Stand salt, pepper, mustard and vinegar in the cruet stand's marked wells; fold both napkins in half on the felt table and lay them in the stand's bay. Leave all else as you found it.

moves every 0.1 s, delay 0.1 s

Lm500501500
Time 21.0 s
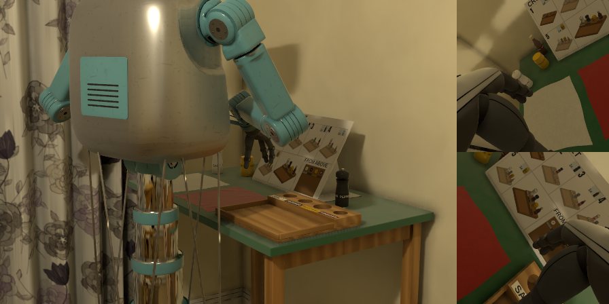C510 R524592720500600500563500577096t515488623i521606624m504606625e537551633 L442560764500600500437500422096t515512623i521394624m504394625e367544719

R501495496 L499499508500497500500t500494501i500506501m500506500
R502486490 L496497521500492500500t500489501i500511501m500512500
R503476482 L490495532500487500500t500488501i500512501m500512500
R505468476 L483494538500484500500t500487500i500512500m500512500
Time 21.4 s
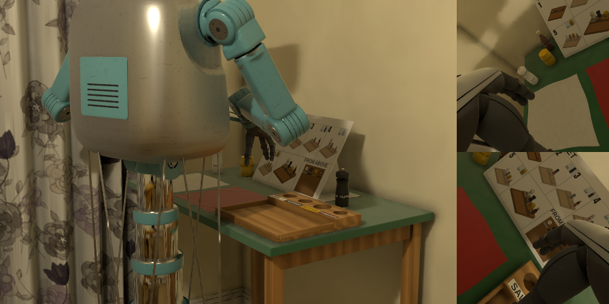C510 R524588717500600500563500577096t515488623i521606624m504606625e538550632 L441560770500600500443500418086t515504624i521404626m504403625e368544721

R506463472 L476494536500482500500t500498500i500501500m500501500
R506461470 L471494530500482500500t500487500i500508500m500504500
R506462471e516491489 L466494522501482500500t500497500i500502500m500503500
R505466474e514491492 L461495516501482501500t500496500i500503500m500505500
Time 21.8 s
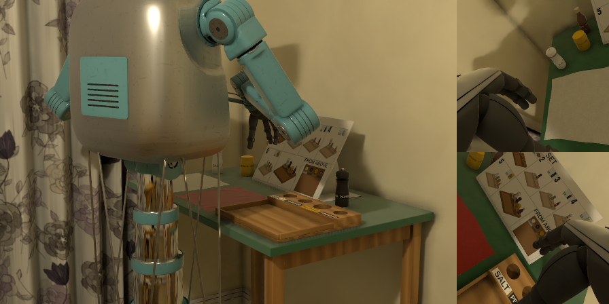C510 R526573705500600501563500578096t515488623i521606624m504606625e543548625 L430557784501600499466500406067t515492625i521412626m504410625e370543724

R504474480e510493495 L464496511500485501500t500496500i500503500m500502500
R502483487 L473497508500490500500t501481498i500512499m500506499
R501491494 L484499504500494500500t500501500i500501500m500502500
R501496498 L493500502i500497500
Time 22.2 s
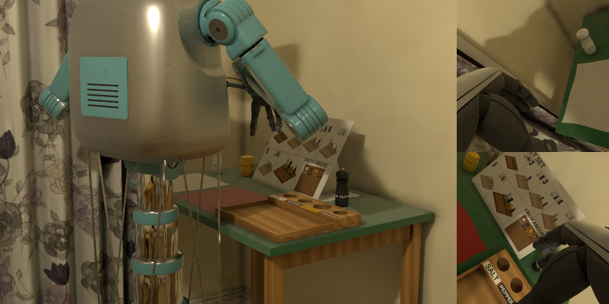C510 R528563698500600500563500578096t515488623i521606624m504606625e548545622 L417556789501600500484500401049t516482624i521420625m504415625e367542721

hold
hold
hold
B500502496
B499506486
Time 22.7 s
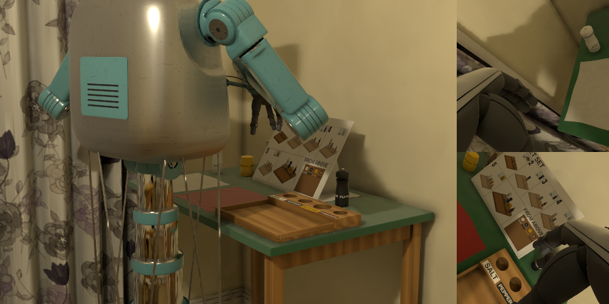C510 R528562697500600500563500577096t515488623i521606624m504606625e548545622 L416556789500600500486500401062t515491625i521415626m504415625e366542721

L500500500 B498511472
B497516458
B497521447
B497525438
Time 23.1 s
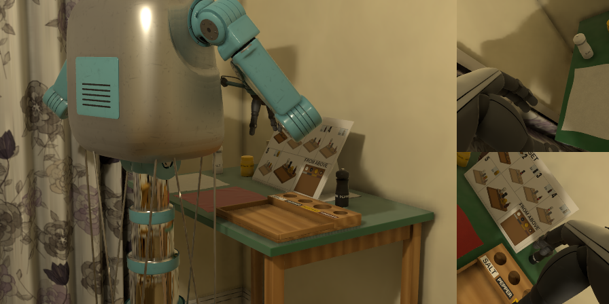C510 R528562693500600500569500572096t515488623i521606624m504606625e542545617 L424556793500600500478500402062t515491625i521415626m504415625e368542730

B497527432
B497528429
B496528429
B496527432
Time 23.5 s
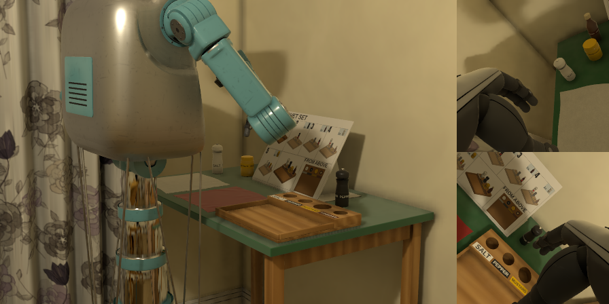C510 R525562683500600500583500556096t515488623i521606624m504606625e524545605 L444556802500600500458500409062t515491625i521415626m504415625e377542752

B497524438
B498521446
B498517457
B498512469
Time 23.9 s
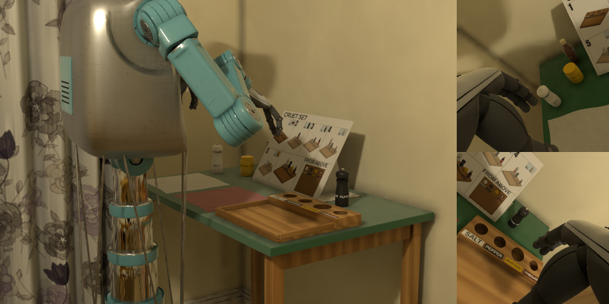C510 R521562674500600500592500539096t515488623i521606624m504606625e504545598 L465556807500600500441500419062t515491625i521415626m504415625e389542770

B499506483
hold
hold
hold
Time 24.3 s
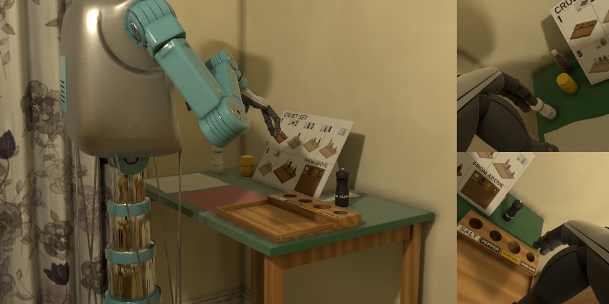C510 R519562671500600500594500533096t515488623i521606624m504606625e498545596 L471556807500600500436500423062t515491625i521415626m504415625e394542775

hold
hold
hold
hold
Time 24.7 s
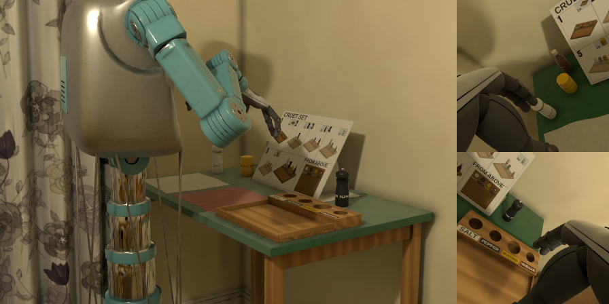C510 R520562671500600500594500534096t515488623i521606624m504606625e498545597 L471556807500600500437500423062t515491625i521415626m504415625e394542775

R500501500 L500501500
R500506500e494511503 L500506500e502507499
R500512500e490522505 L500512500e503515498
R500519500e490529506 L500518500e503522497
R500523500e489531504 L501523500e503525496
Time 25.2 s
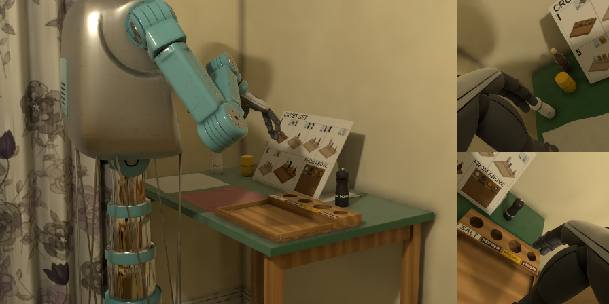C510 R520565671500600500594500534096t515488623i521606624m504606625e496550597 L471558807500600500437500423062t515491625i521415626m504415625e394545774

R500528500e488531503 L501528500e502526494
R500526500e490529503 L500525500e501524496
R500522500e494527504 L499522500e501523498
R500520500500500500500e496526504 L500521500e502523499
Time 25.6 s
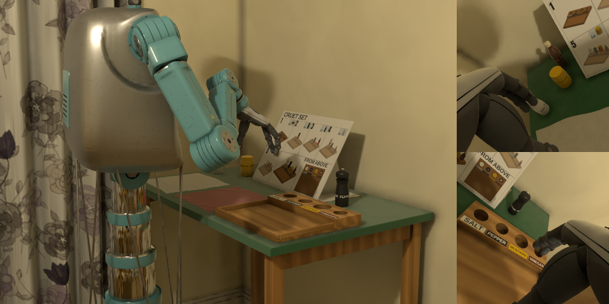C510 R520576671500600500594500534096t515488623i521606624m504606625e491563599 L471569807500600499437500423062t515491625i521415626m504415625e395556772

R500521500e496526504 L500521500e503523499
R500523500e494527504 L500522500e502523498
R500522500e494527504 L500522500e502523499
R500522500e494527504 L500522500e502523499
